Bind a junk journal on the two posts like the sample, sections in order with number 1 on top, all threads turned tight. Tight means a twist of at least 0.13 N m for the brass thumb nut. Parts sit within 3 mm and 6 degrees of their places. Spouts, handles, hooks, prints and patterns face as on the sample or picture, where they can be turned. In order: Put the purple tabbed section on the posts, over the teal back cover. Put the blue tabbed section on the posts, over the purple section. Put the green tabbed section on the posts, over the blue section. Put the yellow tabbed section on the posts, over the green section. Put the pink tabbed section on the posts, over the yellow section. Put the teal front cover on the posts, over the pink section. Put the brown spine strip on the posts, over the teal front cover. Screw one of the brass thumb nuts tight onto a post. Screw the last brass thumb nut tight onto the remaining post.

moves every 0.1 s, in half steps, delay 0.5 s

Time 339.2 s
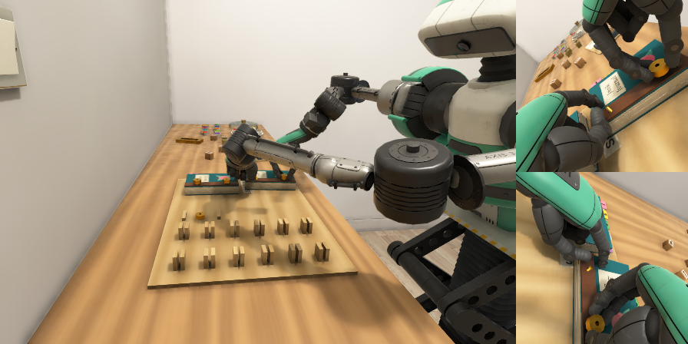C519 R520570451499600499409500541012t515532625i524560625m506559626r490543556l478542551e571515520 L494577440499597526505526404000t533422595i529390621m505460564r490463558l478462554e555536350

Rt502513496i499494498m500494497e500492497
R497500500500492500500t501506499i499497499m500497499e504482501
R497500500500456500500t500499500i500501500m500501500e526480525
R498500499500418500500m500501500
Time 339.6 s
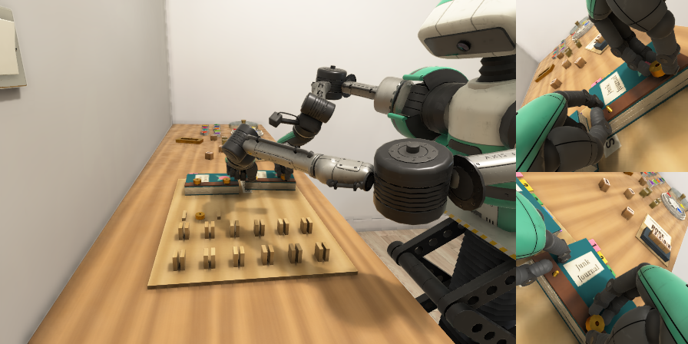C519 R520570451499600500458500591013t515532625i524560625m506559626r490543556l478542551e558511508 L494577440499596526505526404000t533422595i529390621m505460564r490463558l478462554e555536350

R500500497498398499500t500499500i500502500m500502500
R500502500500394500500t500499500i500503500m500502500
R500500500500394500500t500496500i500505500m500505500 Li500509503
R500500500500394500500t500496499m500507499r500499502l500499501
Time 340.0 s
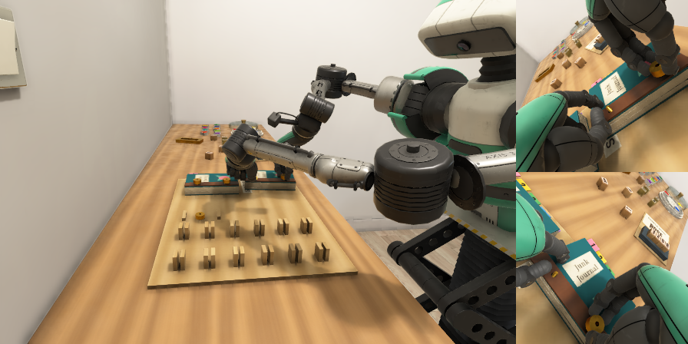C519 R520570451499600500456499590013t515531625i524560625m506559626r490543556l478542551e558509508 L494577440499596526505526404000t533422595i529390621m505460564r490463558l478462554e555536350

R500500500499396502500t500498499m500505499r500498506l501498505
R502500501497400500500m500502500r500499504l500498504
R502500501498404499500t500501500r500497504l501499505
R499500502498406499500r500499505l501499504
